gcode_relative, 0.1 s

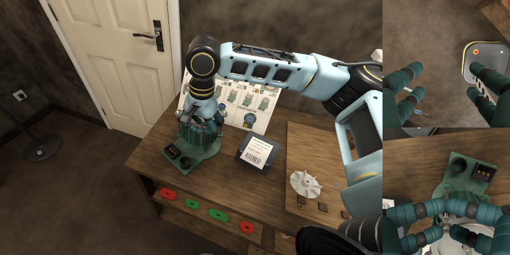R 436 -148 189, 0 0 -100, 71 70 0, 0, tips 19 -7 108, 19 7 108, -19 11 109, -19 -11 109. L 303 401 241, 0 0 -100, 0 -100 0, 56, tips 19 36 131, 19 -36 131, -19 -37 131, -19 36 131. Base. Head -18 47. Camera 128 -23 558, 65 -21 -73, -30 -95 0

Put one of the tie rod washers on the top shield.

T1 G91 G1 X-0.1 Y0.0 Z-1.2
T2 G91 G1 X0.0 Y0.0 Z0.0 A0.0 B0.0 C0.0 S56.2
